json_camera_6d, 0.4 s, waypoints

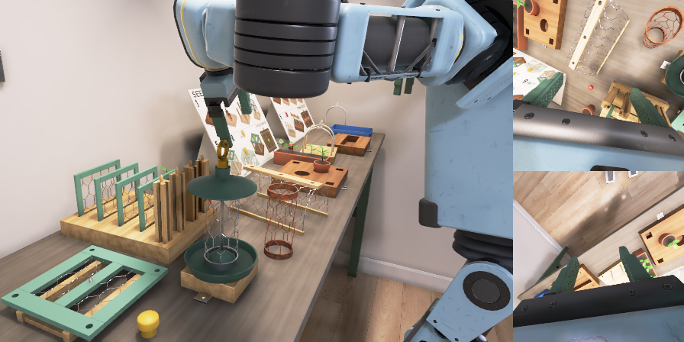R 463 -254 1151, -4 95 32, -71 20 -67, 66. L -40 -95 741, 18 76 63, -30 65 -70, 110. Base. Camera 1225, 4 -95 -32
{"right": {"position": [0.463, -0.254, 1.151], "rotation": [0.702, 0.258, -0.664, -0.711, 0.199, -0.674], "gripper": 0.066}, "left": {"position": [-0.040, -0.095, 0.741], "rotation": [0.937, 0.057, -0.344, -0.296, 0.651, -0.699], "gripper": 0.110}, "base": [0.000, 0.000, 0.000]}

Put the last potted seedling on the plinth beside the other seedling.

{"right": {"position": [0.463, -0.255, 1.151], "rotation": [0.701, 0.260, -0.664, -0.711, 0.199, -0.674], "gripper": 0.066}, "left": {"position": [0.009, -0.135, 0.865], "rotation": [0.783, 0.141, -0.605, -0.585, 0.498, -0.641], "gripper": 0.110}, "base": [0.000, 0.000, 0.000]}
